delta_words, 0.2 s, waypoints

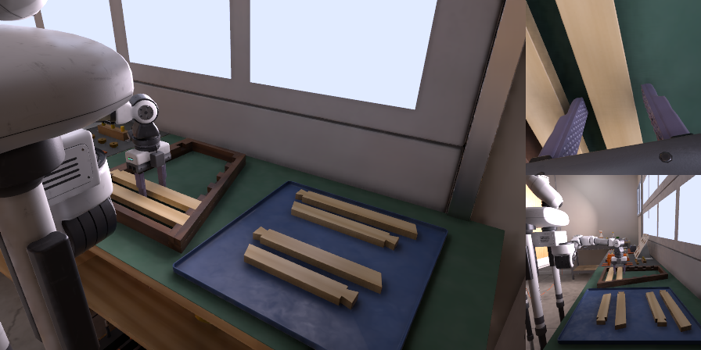R -296 491 907, 0 100 0, 56 0 83, 58. Base. Camera 525, 1 44 90, 100 -2 0

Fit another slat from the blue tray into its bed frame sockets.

R right 7 up 29 near 1 tipaway 0 B500500500
